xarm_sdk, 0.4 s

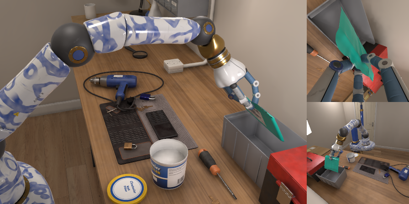R 7 -704 228, -32 -51 -80, -75 -37 54, 0, tips 0 -4 147, 11 8 147, -5 4 148. Camera -619 -220 700, 81 -26 -53, -31 -95 0
arm.set_servo_cartesian([7.4, -703.8, 228.2, 145.8, -15.5, -53.3])
arm.set_gripper_position(2)
arm.move_thumb(0.0, -3.8, 147.4)
arm.move_index(11.0, 8.3, 147.0)
arm.move_middle(-5.4, 4.3, 148.0)

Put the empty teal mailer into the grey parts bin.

arm.set_servo_cartesian([8.4, -707.9, 216.5, 146.4, -14.4, -53.5])
arm.set_gripper_position(194)
arm.move_thumb(0.0, 22.0, 129.8)
arm.move_index(-18.5, -10.9, 123.5)
arm.move_middle(25.0, -14.0, 120.5)
